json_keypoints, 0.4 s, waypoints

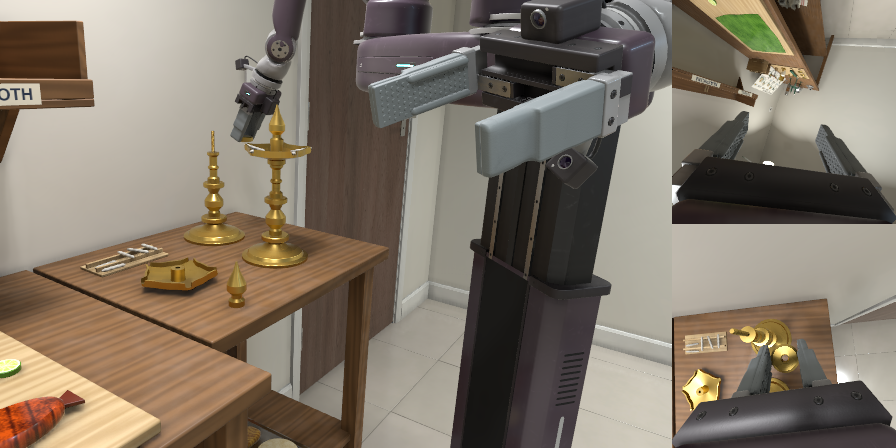R 260 -558 246, 31 -33 -89, -73 -69 0, 37. L 293 428 377, 94 13 -31, -18 98 -13, 94. Base. Camera 447 713 403, -31 -91 -28, -95 30 5
{"right": {"points": [222.6, -518.1, 352.3, 280.8, -538.2, 245.5, 239.4, -577.5, 245.6]}, "left": {"points": [179.8, 412.1, 413.5, 282.7, 483.5, 369.4, 302.9, 372.2, 383.6]}, "base": [0.0, 0.0, 0.000]}

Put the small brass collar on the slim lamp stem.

{"right": {"points": [261.4, -485.8, 396.6, 309.3, -514.9, 290.1, 295.8, -529.7, 289.9]}, "left": {"points": [179.9, 413.1, 413.4, 282.9, 484.3, 369.0, 303.0, 373.0, 383.5]}, "base": [-0.1, -0.1, 0.000]}
